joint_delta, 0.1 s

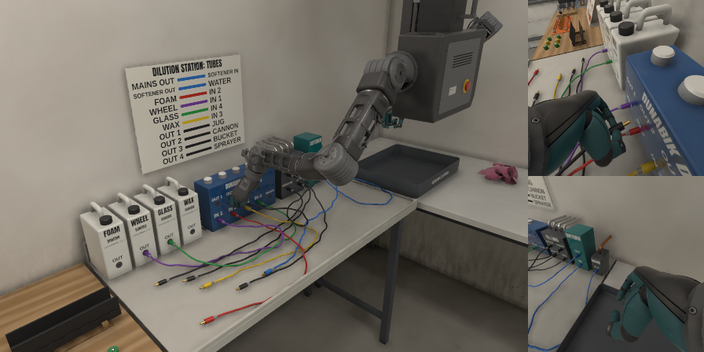R joints 4 112 -49 137 66 -11 55, 303 -306 255, -22 41 -89, 98 10 -20, 11, tips 17 29 106, 18 65 108, 7 43 74, -10 40 66. L joints -11 48 -3 98 24 -70 117, 456 508 109, 38 -29 -88, 6 -94 34, 1, tips 20 -35 105, 19 -57 107, 7 -45 62, -10 -44 56. Torso joints 546. Base. Camera -599 1339 789, 68 -62 -39, -68 -73 -3

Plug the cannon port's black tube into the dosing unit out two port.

R500500500500500500500501t500500500i500500500m500500500r500500500 L507497495493495502499499t501487493i504515490m500500500r499501499
